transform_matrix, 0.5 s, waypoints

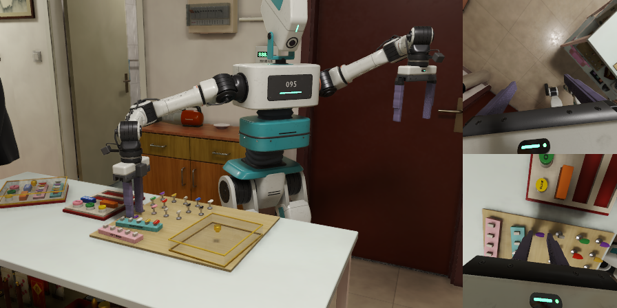R 250 -645 31, 0 1 -100, -65 76 1, 38. L 521 235 313, 0 0 -100, 0 -100 0, 128. Base. Camera 1497 -923 538, -87 43 -25, 44 90 0
right matrix: -0.761 -0.649 -0.001 0.250 -0.649 0.761 0.006 -0.645 -0.003 0.005 -1.000 0.031; gripper: 0.038
left matrix: 1.000 0.000 0.001 0.521 0.000 -1.000 0.000 0.235 0.001 0.000 -1.000 0.313; gripper: 0.128
base: 0.000 0.000 0.000

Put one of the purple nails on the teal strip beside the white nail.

right matrix: -0.761 -0.649 0.001 0.250 -0.649 0.761 0.005 -0.645 -0.004 0.003 -1.000 0.020
